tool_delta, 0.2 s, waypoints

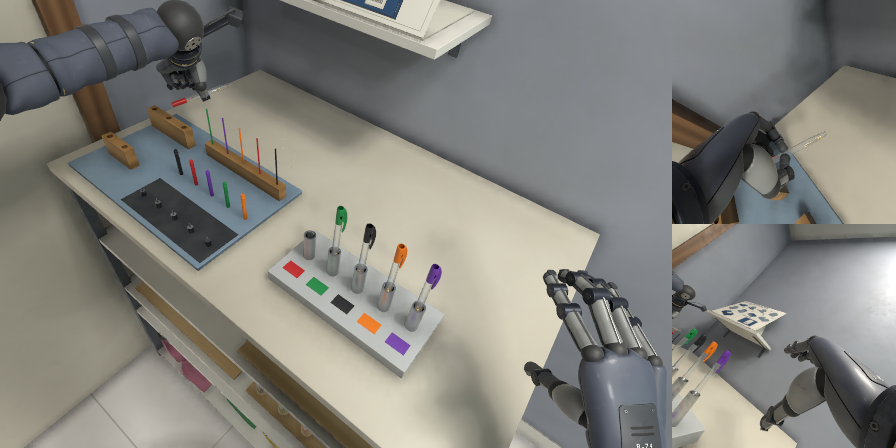R 257 373 216, -6 42 90, -3 -91 42, 96, tips 15 -12 123, 21 106 124, 4 106 125, -13 107 122, -28 104 102. L -251 457 781, 14 98 11, 60 0 -80, 0, tips 18 -36 106, 19 -53 108, 7 -45 64, -10 -42 58, -22 -41 52. Base. Camera 553, 6 72 69, 100 -8 0

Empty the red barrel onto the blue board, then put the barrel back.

R500500499500500500500t500500500i500500500r500500500 L497501514501500502501t501496498i500503498m500501501r500500500l500501500 B500500500
